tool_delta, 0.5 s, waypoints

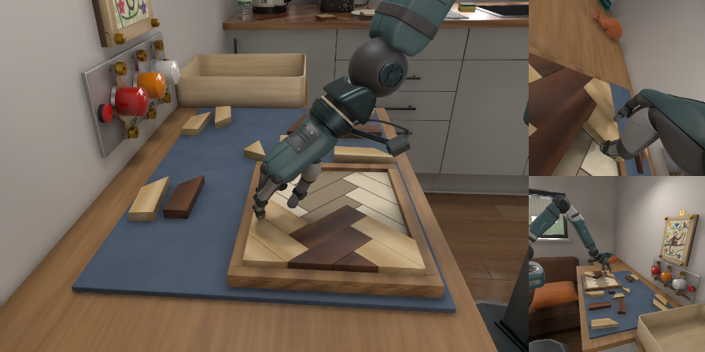R 11 327 507, -23 94 23, -82 -7 -56, 27, tips 15 17 124, 15 74 125, 6 45 64. Base. Camera 382, -1 48 88, 100 2 0

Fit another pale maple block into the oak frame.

R425395494498520562509t500495500i500508500m500499509
